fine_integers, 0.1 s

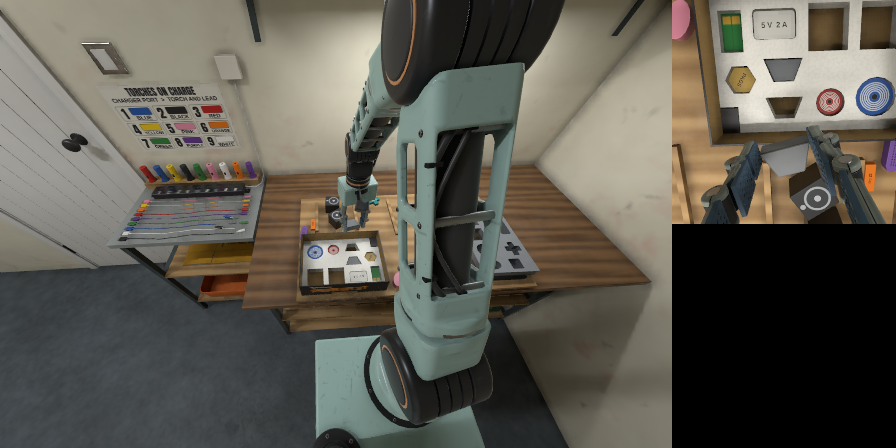R 449 40 155, 0 0 -100, -22 98 0, 50. Base. Camera -4 130 724, 62 -4 -78, -7 -100 0
44947,3986,15453,-3496,31218,-9,5030,0,0,0

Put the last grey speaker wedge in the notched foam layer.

42611,4090,14476,-1095,31402,-9,4439,-10,4,0
